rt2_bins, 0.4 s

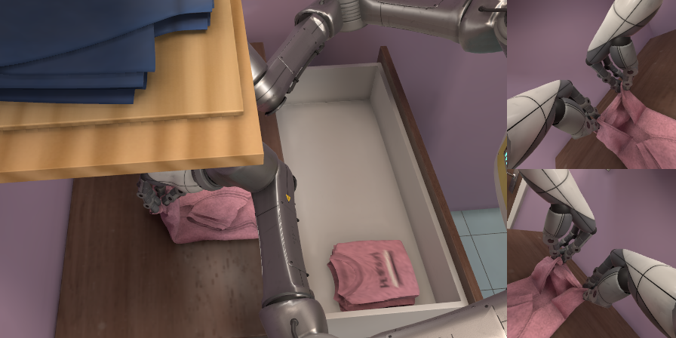R 731 -129 303, 27 6 -96, 85 45 27, 2, tips 17 40 135, 25 56 136, 7 60 135, -11 51 131. L 719 -30 302, 27 -1 -96, -93 27 -27, 0, tips 17 -43 134, 27 -55 136, 6 -55 135, -11 -51 131. Base. Camera 532 589 1150, 2 -63 -77, -100 -5 1

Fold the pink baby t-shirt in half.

0 102 125 128 130 115 127 255 128 128 127 128 128 128 128 128 128 128 128 128 101 125 128 130 114 128 255 128 128 128 128 128 128 128 128 128 128 128 128 128 128 128
